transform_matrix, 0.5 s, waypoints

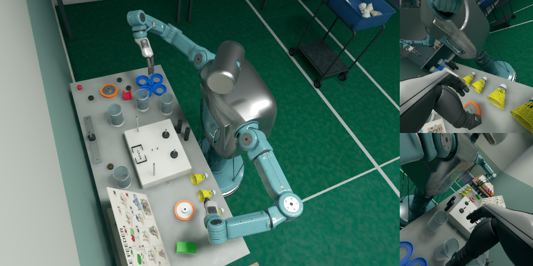R 362 -369 302, 1 0 -100, 0 100 0, 96, tips 15 -12 123, 21 106 124, 4 106 125. L 355 420 167, 0 -1 -100, 32 95 -1, 57, tips 15 -11 124, 21 -83 126, 4 -83 125. Base. Camera 657 614 1330, -31 -42 -85, -91 40 13
right matrix: -1.000 -0.001 0.007 0.362 -0.001 1.000 -0.003 -0.369 -0.007 -0.003 -1.000 0.302; gripper: 0.096; thumb: 0.015 -0.012 0.123; index: 0.021 0.106 0.124; middle: 0.004 0.106 0.125
left matrix: -0.946 0.325 0.000 0.355 0.325 0.946 -0.008 0.420 -0.003 -0.007 -1.000 0.167; gripper: 0.057; thumb: 0.015 -0.011 0.124; index: 0.021 -0.083 0.126; middle: 0.004 -0.083 0.125
base: 0.000 0.000 0.000

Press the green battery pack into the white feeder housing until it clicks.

right matrix: -1.000 -0.001 0.006 0.362 -0.001 1.000 -0.003 -0.369 -0.006 -0.003 -1.000 0.301
left matrix: -0.898 0.440 0.006 0.471 0.440 0.898 -0.001 0.494 -0.006 0.002 -1.000 0.064; gripper: 0.058; thumb: 0.015 -0.010 0.124; index: 0.021 -0.084 0.126; middle: 0.004 -0.084 0.125
